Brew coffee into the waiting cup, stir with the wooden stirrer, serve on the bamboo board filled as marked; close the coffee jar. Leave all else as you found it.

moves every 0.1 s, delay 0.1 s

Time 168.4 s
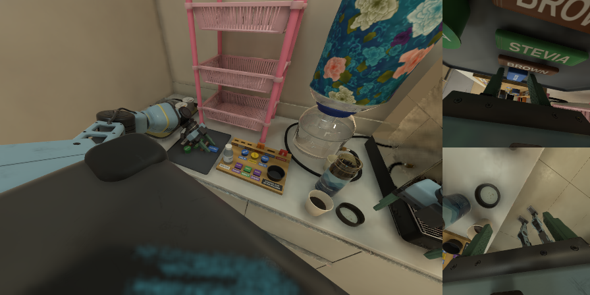C543 R612604281500600500529500404100e629559207 L488637392565571471540500592044e421571343 E539543

hold
L500500500500500500497
hold
L500500500500500500497
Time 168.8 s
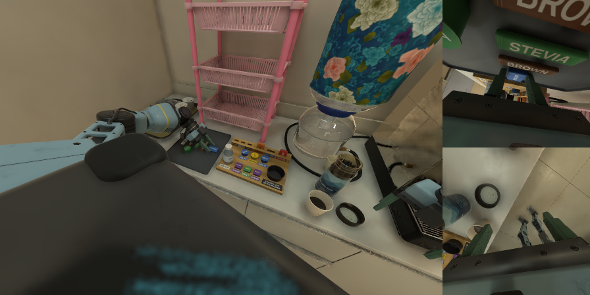C543 R612604281500600500529500404100e629559207 L488637392565571471540500592038e421571343 E539543

hold
L500500500500500500497
hold
L500498500
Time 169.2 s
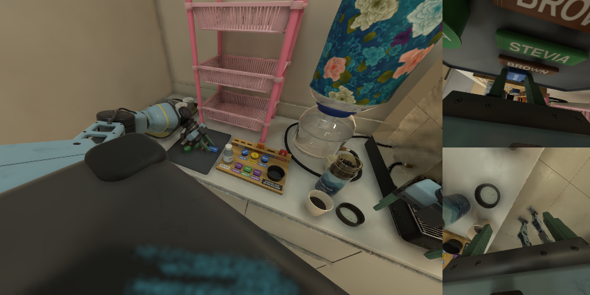C543 R612604281500600500529500404100e629559207 L488637392565571471540500592034e421571343 E539543

L500490500
L501481500501500500500
L507476499504504501500
L516475498508508503500
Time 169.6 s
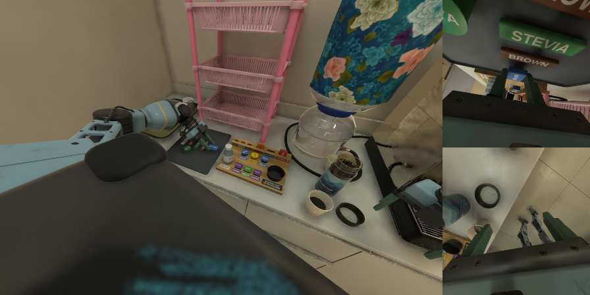C543 R612604281500600500529500404100e629559207 L489630392564572472542498591034e419568343 E539543

L527478496514514504500
L535482494518518505500
L539484494519520506500
L539485494520520506500e524487510
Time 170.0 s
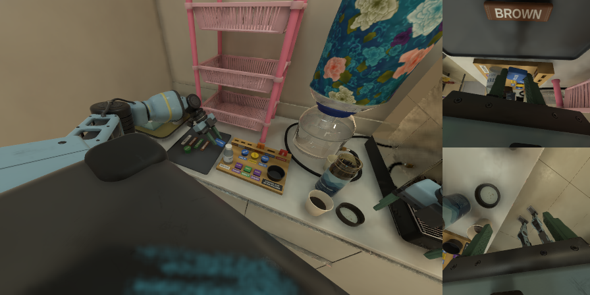C543 R612604281500600500529500404100e629559207 L501622390553581476561483578034e425563346 E539543

L539485495520520506500
L539485495520520506500
L539486495520520506500
L539486495520520505500
